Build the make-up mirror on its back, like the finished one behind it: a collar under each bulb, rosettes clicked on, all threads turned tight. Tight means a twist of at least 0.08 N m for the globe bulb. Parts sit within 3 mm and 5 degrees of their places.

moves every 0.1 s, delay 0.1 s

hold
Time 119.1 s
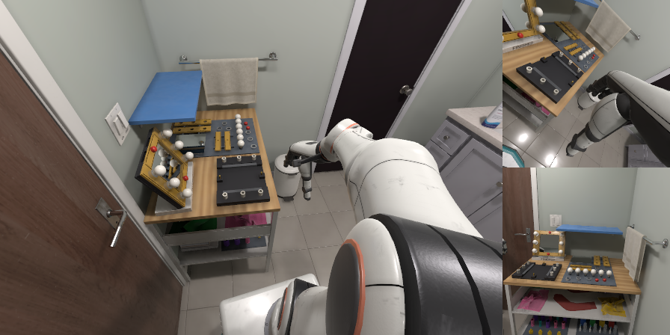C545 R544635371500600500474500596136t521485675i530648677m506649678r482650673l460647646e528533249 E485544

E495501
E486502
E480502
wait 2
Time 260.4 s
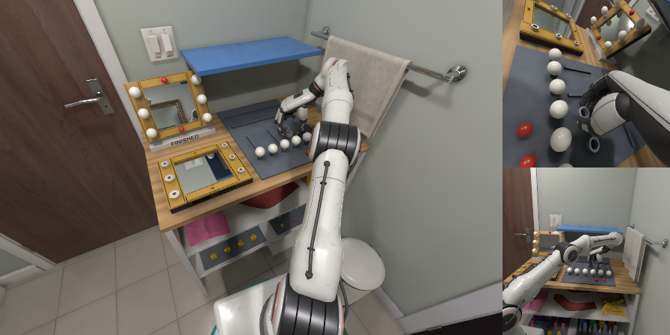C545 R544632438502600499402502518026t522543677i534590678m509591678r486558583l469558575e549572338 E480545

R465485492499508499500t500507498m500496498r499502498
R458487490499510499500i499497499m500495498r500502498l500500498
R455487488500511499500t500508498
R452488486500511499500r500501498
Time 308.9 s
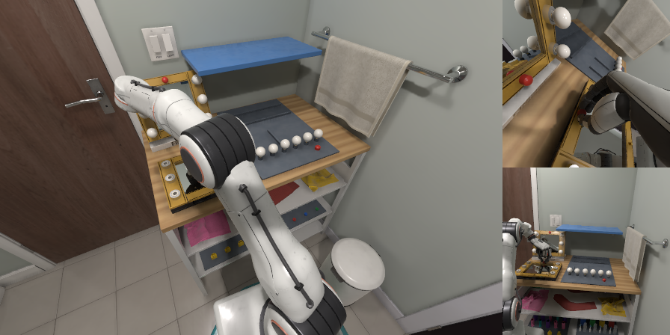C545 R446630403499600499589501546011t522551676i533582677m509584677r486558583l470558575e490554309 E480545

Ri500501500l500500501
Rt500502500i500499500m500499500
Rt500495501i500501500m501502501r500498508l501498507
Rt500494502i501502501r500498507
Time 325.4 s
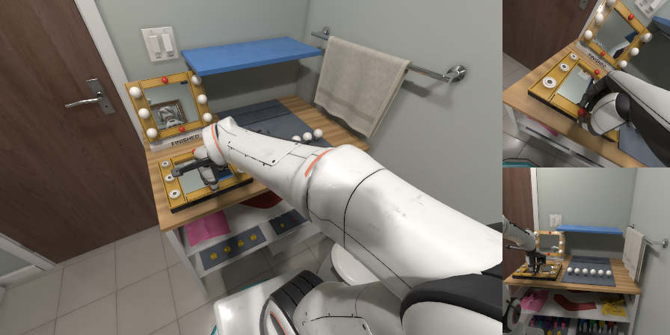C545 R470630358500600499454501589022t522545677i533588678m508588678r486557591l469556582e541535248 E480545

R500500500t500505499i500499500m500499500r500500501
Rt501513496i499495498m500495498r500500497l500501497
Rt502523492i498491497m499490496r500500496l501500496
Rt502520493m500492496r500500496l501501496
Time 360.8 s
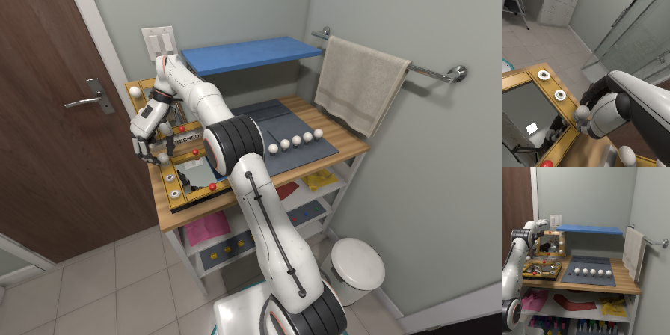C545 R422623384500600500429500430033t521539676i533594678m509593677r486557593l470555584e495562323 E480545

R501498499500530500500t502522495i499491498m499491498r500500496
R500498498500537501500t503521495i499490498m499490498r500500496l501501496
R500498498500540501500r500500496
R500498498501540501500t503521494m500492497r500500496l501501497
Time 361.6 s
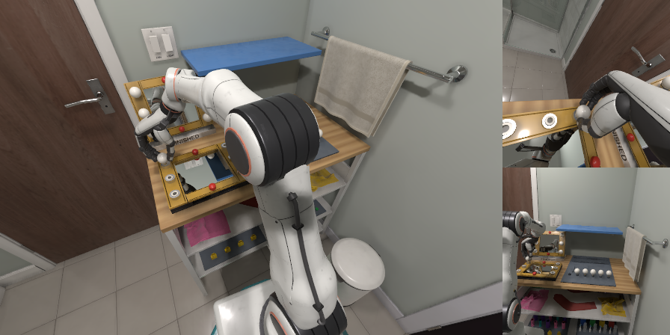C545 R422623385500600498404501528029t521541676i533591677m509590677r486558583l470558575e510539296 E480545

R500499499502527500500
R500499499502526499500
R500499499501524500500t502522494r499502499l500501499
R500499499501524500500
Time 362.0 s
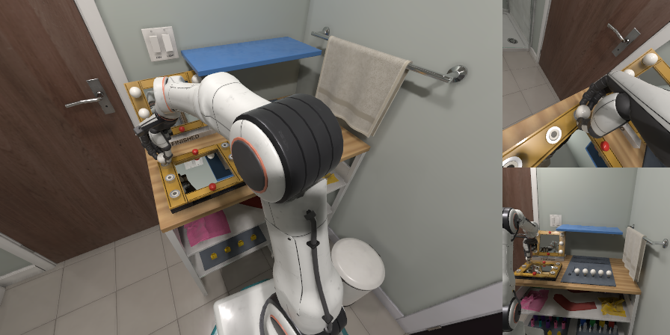C545 R422623385500600499420501560029t521541676i533592677m509590677r486558581l469559573e512537290 E480545

R500499499501523500500
R499499499501524499500t502521494r500502499
R499499499501524499500
R500499500501524499500
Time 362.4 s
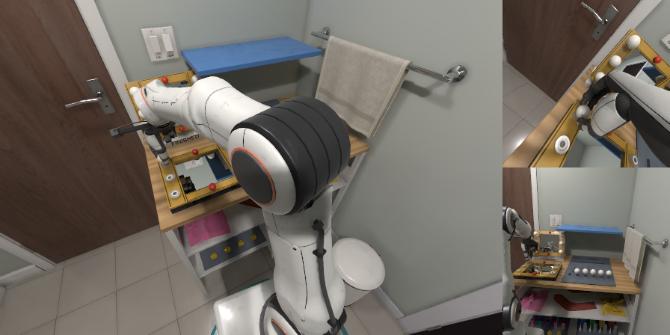C545 R422623385500600499450501587028t520541676i533591677m509591677r486561580l469560572e512536286 E480545

R500499500501525499500
R500499500501528499500
R500499500501535499500
R500499501501540499500
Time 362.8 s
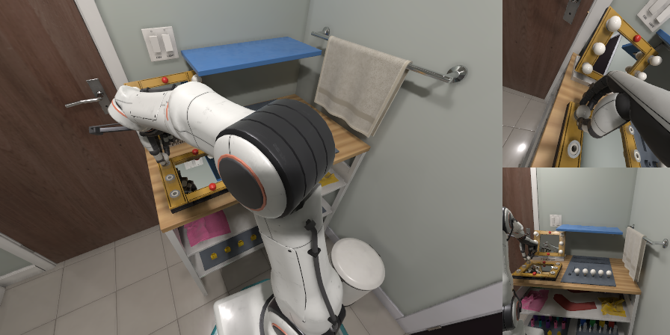C545 R422623384499600499492501600028t520541676i533592677m509591677r486561579l469560572e507537286 E480545

R501499501501542499500
R501499501500544499500t503519495m500493497
R501498501500540498500t501509498i499497499m500497499
R501498501500533498500t499500500i500501500m500501500
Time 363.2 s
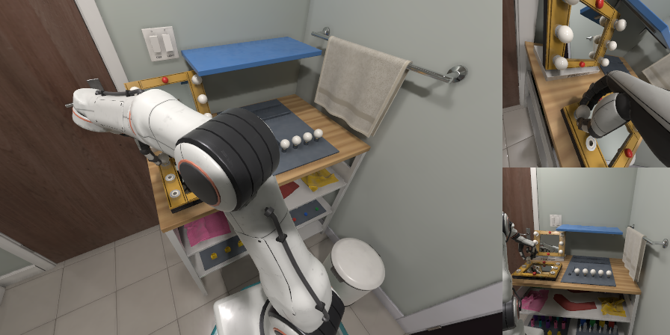C545 R422623384499600500553501585029t520541676i533591677m509591677r486561579l469560572e493545293 E480545

R501499501500522499500t500499500
R501499501500510499500t500499500i500502500m500502500
Rt501499500i500503500m500502500
Rt501498499i500504500m500504500
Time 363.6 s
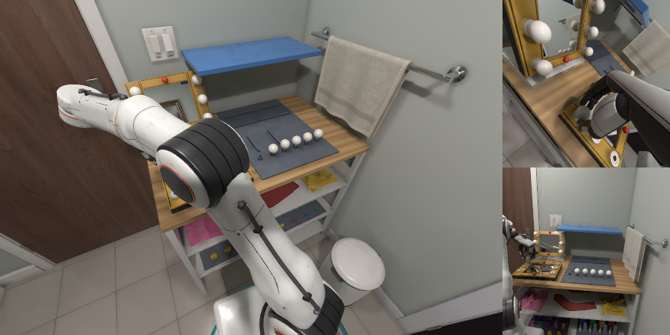C545 R422623385500600500569500573034t519538677i533593677m509593677r486561579l469560572e487549297 E480545

R502499500500500500500t502493499i500507500m500508500r500497504l501497504
Rt502493500r500496506l500498504
R501498499t501496501m500505501r500497509l501497508
Ri500502501r500499507l501499504
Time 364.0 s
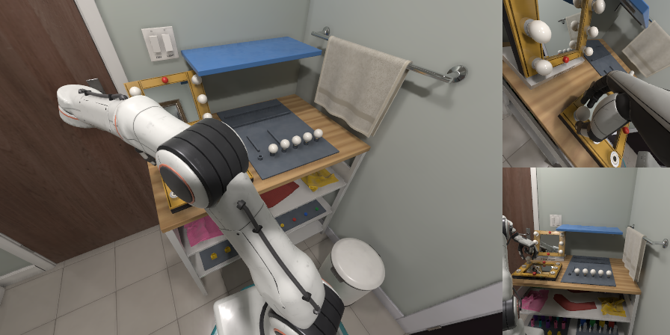C545 R422623385500600500569500573049t521530676i533600677m509601677r486557586l469557577e487549297 E480545

R501499499500491500500r500499505
R501499499500478500500r500500503l501500502
R502498499500467501500r500500503
R502498499500460501500r500500503l500500502
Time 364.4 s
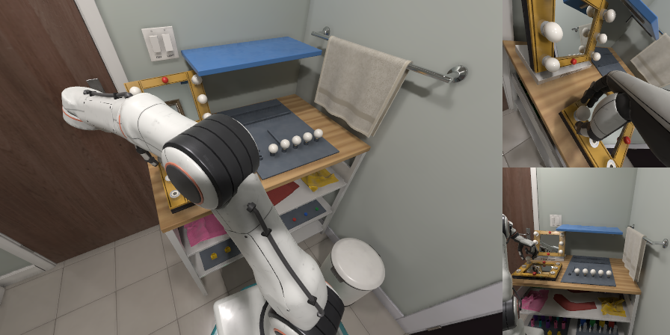C545 R422623385501600500545500589050t521531677i533602678m509602678r486557592l470556581e494544292 E480545

R501499499500457501500r500500502l500500503
R500499499500457501500
R501498499500459502500
R502498499500466502500
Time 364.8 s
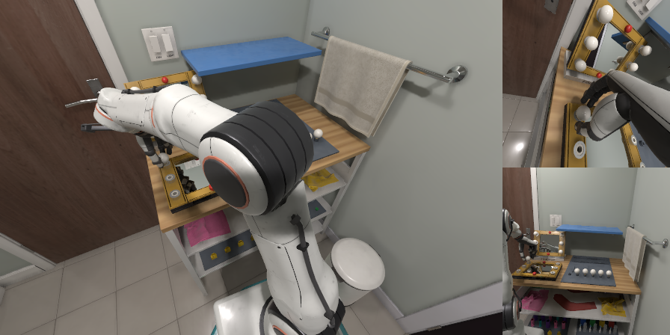C545 R422624385502600499482501598050t521531677i533602678m509602678r486557594l469556584e507537286 E480545

R502498499500472502500l501499501
R501498499500475502500
R501498500500476502500
R501499500500476502500
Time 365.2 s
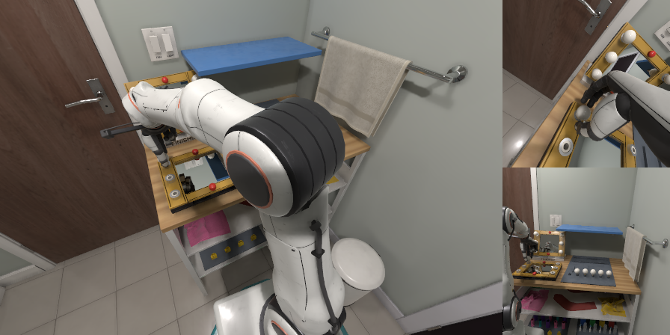C545 R422624385502600500444501583050t521531677i533602678m509602678r486557594l470555585e512536286 E480545

R501499500500477502500
R502498500500477501500
R502498500499477501500
R501499500499476501500
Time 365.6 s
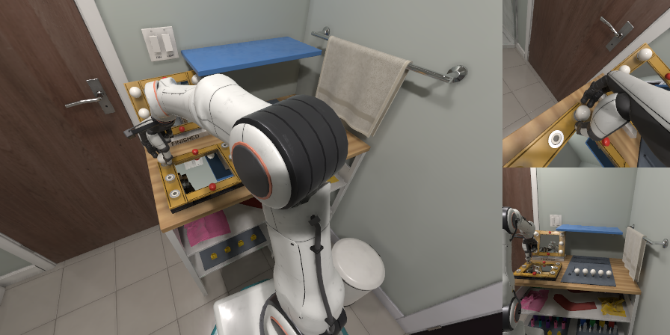C545 R422623385501600501422501562050t521531677i533602678m509602678r486557594l470555585e513536288 E480545

R500499500499473502500
R500499499499472502500
R501499499499472501500
R501499499499467501500
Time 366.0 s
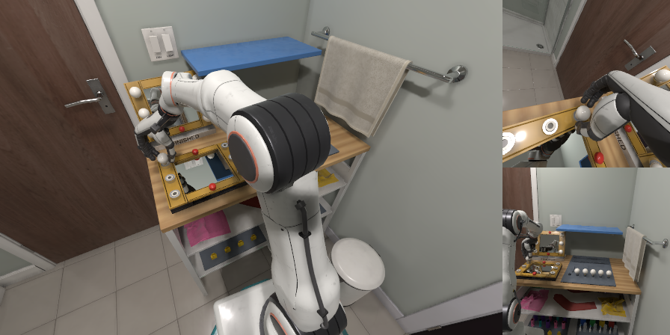C545 R422623384501600501403500526050t521531677i533602678m509602678r486557594l470555585e511539295 E480545

R501499500499463501500
R501499500499461500500t500502500i500498500m500499500
R501499499498460500500t501509499i500495499m500496499r500500498l500501498
R500499499498461500500t500505500i500495500m500495500r500501500l500501500
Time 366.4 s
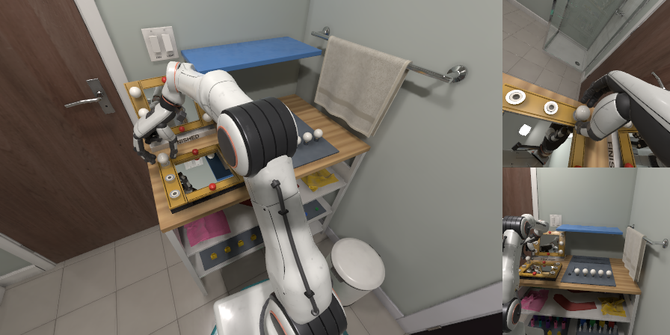C545 R422623384500600502405501470047t521532677i533601678m509601678r486557594l470555585e505546308 E480545

R501500499498464500500t500508500i500491500m500491500r500500501
R501500499498469499500t500499500i501500500m501500500r500500501l500500501
R500500499498481499500t500507498i500498499m500498499r500500498l500500498
R500500499498495499500t501514496i499495498m500496498r500500496l500500496
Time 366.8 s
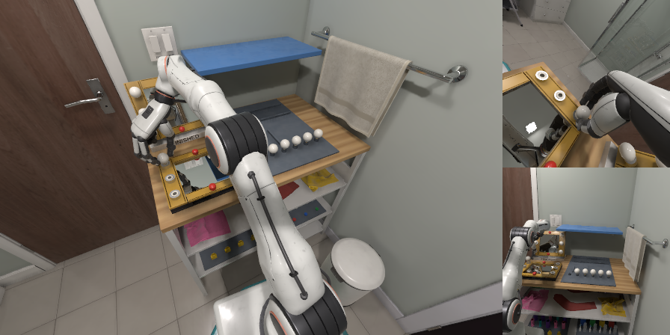C545 R422623384499600501432500427036t522538676i534595678m509596678r486557593l470556584e495563323 E480545

R501499499499511499500t501522494i498491498m499491497r500500496l501501496
R500499498499524500500i499492498r500500496l501501496
R500499498500533501500t502520495i499490498m500494498r500500496l501501497
R500498498501538501500t503520495m500494498r500500496l501501497
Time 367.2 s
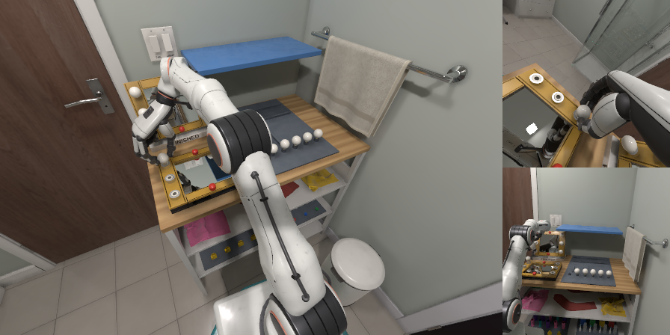C545 R422624385501600499413500451030t520541676i534593677m509592676r486557588l470557579e500554317 E480545

R500498498501540501500r500501496l500501497
R500499498501540501500r500501496l500501497
R500499498501539501500r500501496l500501497
R500499499502535501500
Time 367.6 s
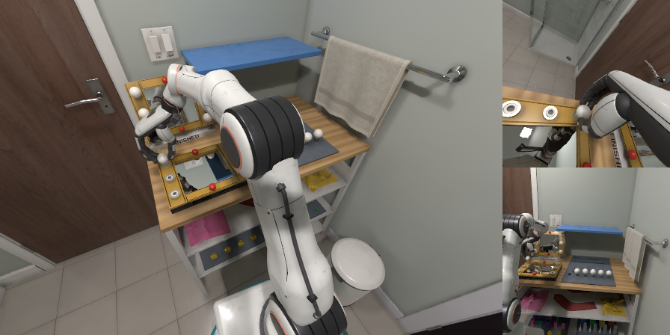C545 R422624385501600499400501501029t520541676i534592678m509591676r486558584l470558575e507544305 E480545

R499499499502531500500t505520494r499501497l500501497
R499499499502528500500
R500499499501527500500
R500499499501525500500r500502499
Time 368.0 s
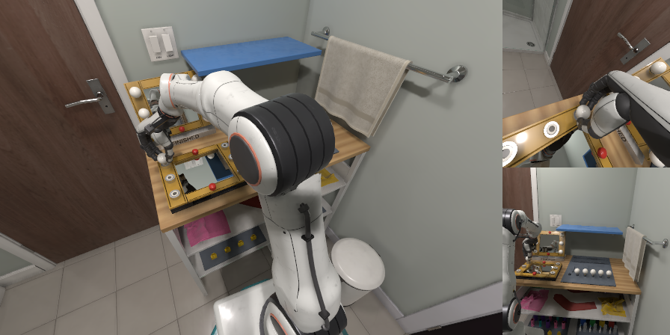C545 R422624385500600499414501550029t521541676i534592678m509591676r486559580l469560572e512537291 E480545

R500499499502524500500
R500499499502523500500
R499499499501523500500
R499499500501524499500
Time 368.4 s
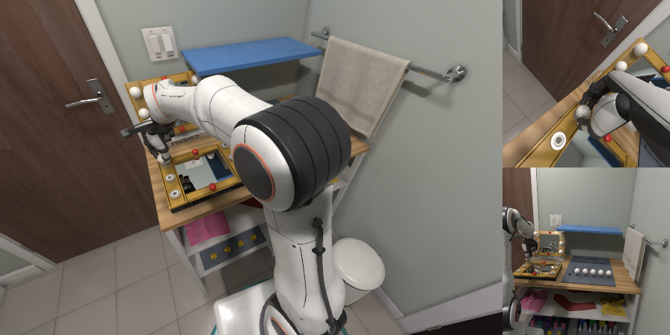C545 R422624385500600499434500575029t521541676i534592678m509591676r486560579l469560572e513536287 E480545

R500499500501524499500
R500499500501524499500
R500499500501525499500
R500499500501530499500
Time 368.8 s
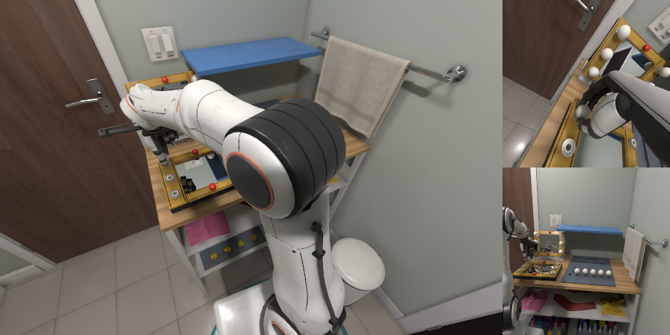C545 R422624384500600499470500595029t521541676i534592678m509591676r486560579l469560572e510536285 E480545

R500499501500536499500
R500499501500539499500
R501499501501542499500
R501499501501543499500t504517496i499493498m500496499
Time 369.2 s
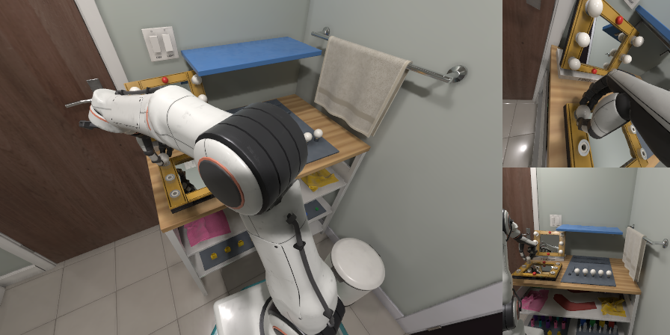C545 R422624384499600499519501598029t521541676i534592678m509591676r486560579l469560572e503539288 E480545

R501499501500538498500t501506499i499497500m500499500
R501499501500532498500t500499500i500501500m500501500
R501499501500520499500m500501500
R501499501499508499500t500499500i500502500m500502500
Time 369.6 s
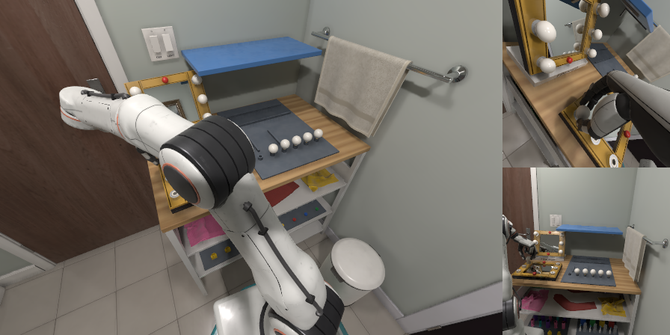C545 R422624384499600501568500574033t520538676i534593678m509592677r486560579l469560572e488548296 E480545

Rt501499500i500503500m500503500
Rt501496500i500506500m500506500r500499501l500499501
R502499499500500500500t501494500i500506500m500507501r500500505l500498505
Ri500505500r500498505l500498504
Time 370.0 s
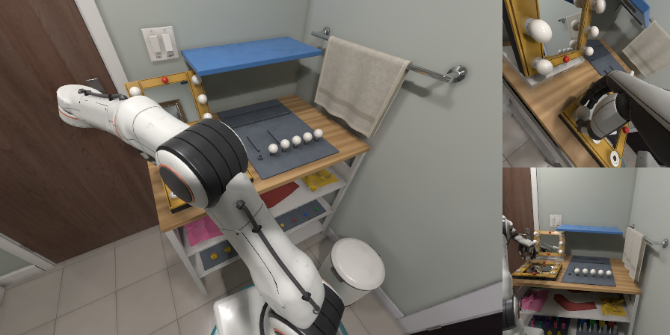C545 R422624385500600500569500573041t521535676i534598678m509597677r486559580l469559573e487549297 E480545

R501499499500499500500m500503501r500498510l501498507
R501499500500489500500l500500505
R501499500500476500500m500501500r500499506l500501504
R502498499500465501500m500501500r500500503l500500502
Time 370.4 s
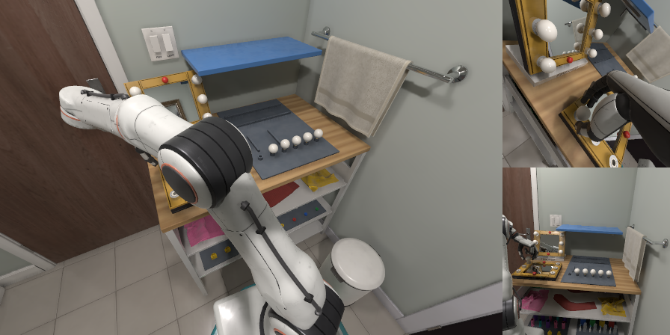C545 R422624385501600499560500580048t521531676i534601678m509601678r486557591l469557581e488548296 E480545

R501498499500459501500r500500502l501500502
R501498499500457502500
R501499499500457502500l501499502
R501498498501460502500r500500501
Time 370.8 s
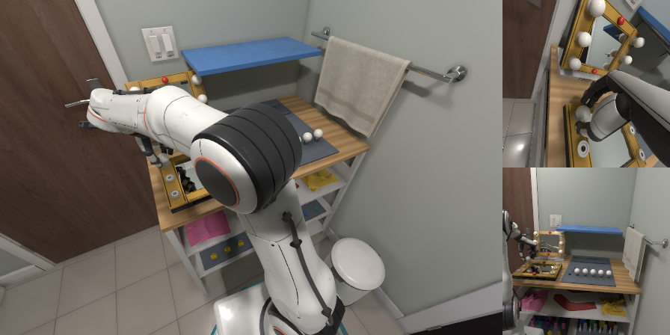C545 R422624385501600499494501600049t521531676i534601678m509601678r486557593l470557583e505538287 E480545

R501498498501467502500
R501498499500473502500l500499501
R501498500500475502500
R502498500500476502500
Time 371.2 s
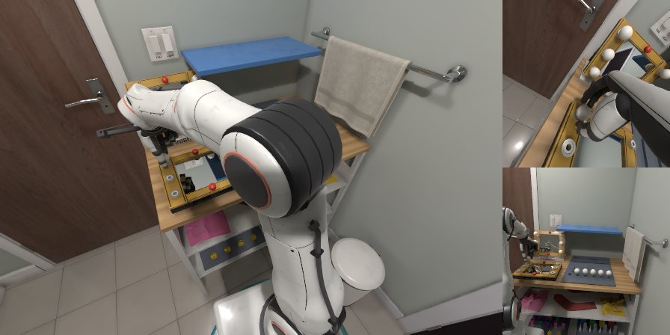C545 R422624384501600500451501587049t521531676i534601678m509601678r486557594l470555585e511536286 E480545

R502499500500476502500
R501499500500476501500
R501498500499477501500
R501498500499477501500
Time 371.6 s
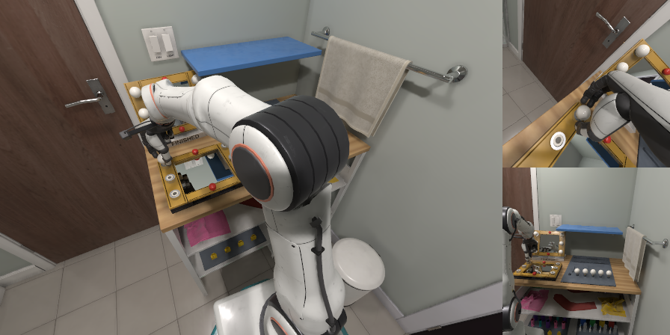C545 R422624385501600501426501567049t521531676i534601678m509601678r486557594l470555585e513536287 E480545

R501499500499475501500
R500499500499474502500
R500499500499473502500
R501499499499472501500
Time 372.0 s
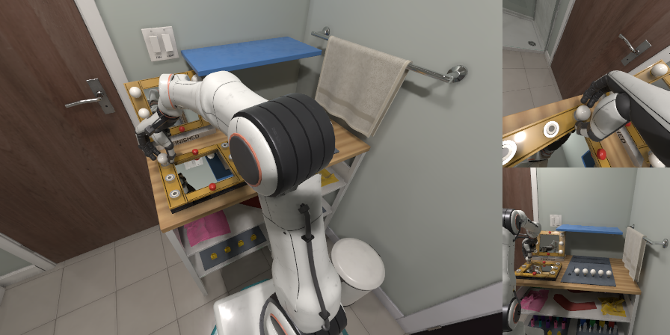C545 R422624385501600501406500535049t521531676i534601678m509601678r486557594l470555585e511538293 E480545

R501499499499467501500
R501499500499463501500
R501499500499461500500
R501499499498460500500t500506500i500498500m500497500r500500498l501500499
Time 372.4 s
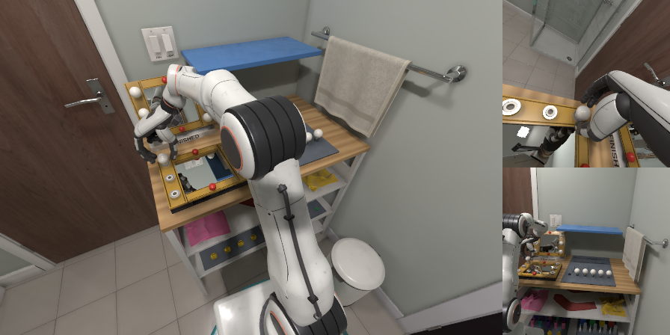C545 R422624385500600502401500484049t521531676i534601678m509601678r486557594l470555585e507544304 E480545

R500499499498460500500t500501500i500499500m500498500r499500500l501500500
R500500499498464500500t500506500i500493500m500493500
R500500499498470499500t500509500i500489500m500489500r500500501
R501500499498483499500t500510500i500489500m500490500
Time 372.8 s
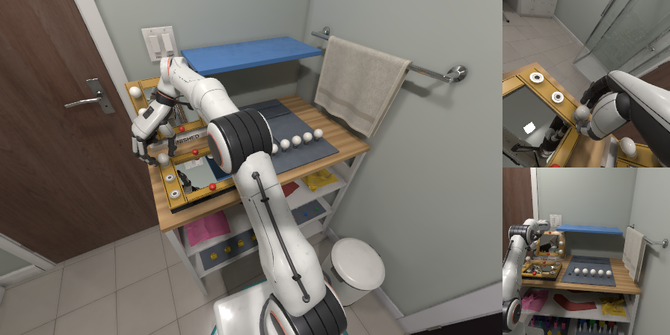C545 R422623384499600501425500434039t522536676i534597678m509596678r486557594l470555585e498557320 E480545

R501500499498497499500t500497500i500495500m500495500
R501500499499512499500t500504499i499499499m500499499r500500499
R502500499500524500500t501514496i499496498m500495497r500500496l500501497
R502499499500534500500t502523494i498492497m500492496l501500496
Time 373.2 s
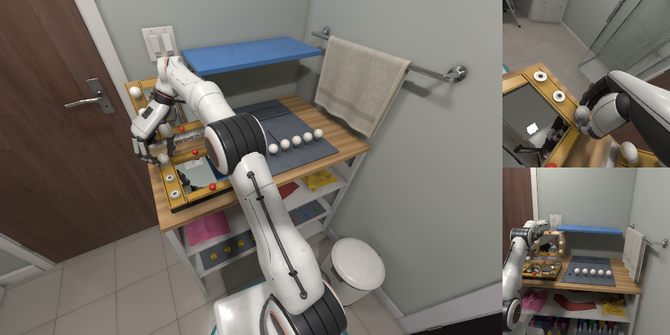C545 R422624384501600500423500436032t521537677i534591678m509590678r486557594l470555585e496561322 E480545

R501499499500539500500t503523494i499491498m500491497r500500496l501501496
R501498499501540501500i499490498r500500496l501501496
R501498498502540501500r500500496
R501499498502539501500r500501496l500501497
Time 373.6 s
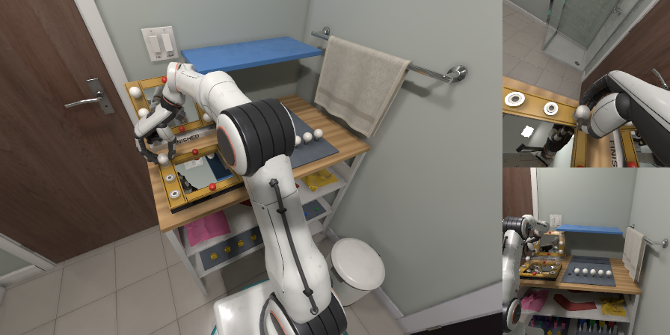C545 R422624385501600499401501487029t521540676i534591678m509590677r486557588l470557579e505547309 E480545

R501499498502535501500i498491497r500501496l500501497
R501499498501530500500
R500499498501528500500r499501496l500501497
R501499498502527500500
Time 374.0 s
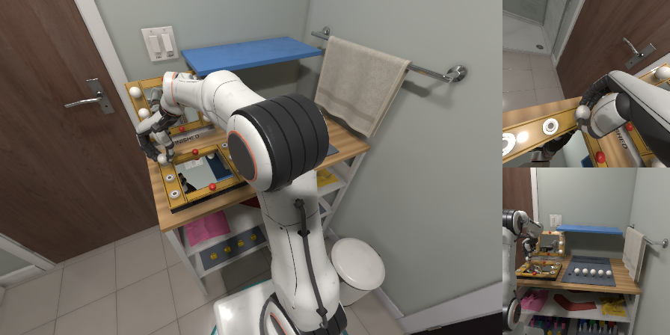C545 R422624385500600499409501542029t521540676i534591678m509590677r486558583l470558575e511538293 E480545

R501499498502525500500
R500499499501524499500r500502498l500501498
R500499499501523499500
R500499499501523500500
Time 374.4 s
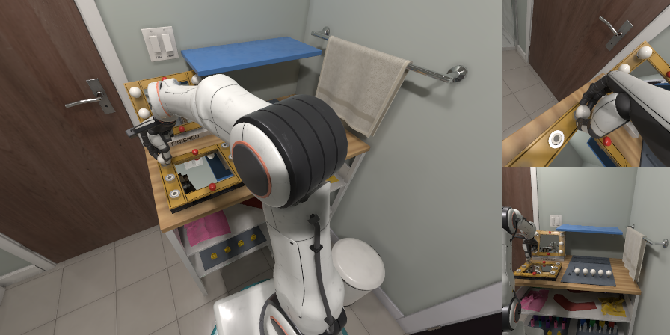C545 R422624385500600499431501572029t521540676i534591678m509590678r486560580l469559572e513536287 E480545

R500499499501524500500r499502499
R500499499500525499500
R500499499501524499500
R500499499501524499500
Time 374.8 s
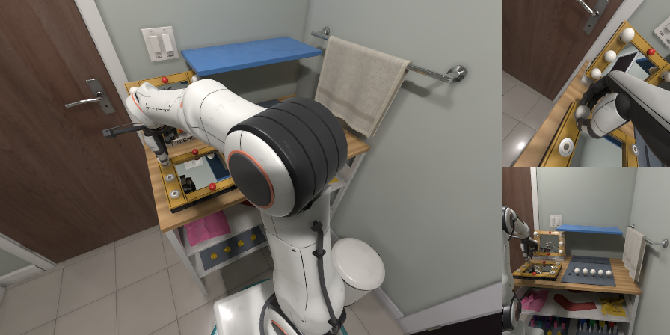C545 R422624385499600499462500592029t522540676i534591678m509590678r485561579l469560572e511536285 E480545

R500499499501530499500
R500499500500537499500
R500499500500540499500
R500499500500542499500
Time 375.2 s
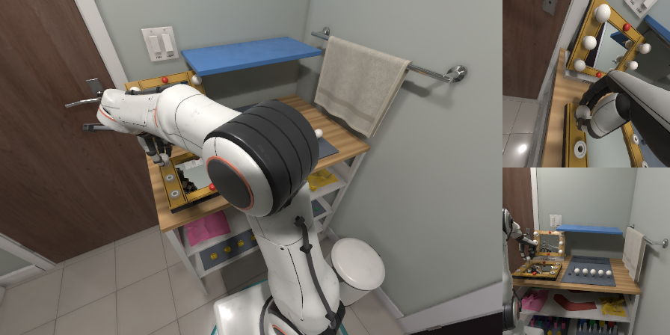C545 R422624385499600499513501599029t522540676i534591678m509590678r485561579l469560572e503539288 E480545

R500498500500543499500
R500498500500538498500
R500498500500531498500
R501498500500518499500
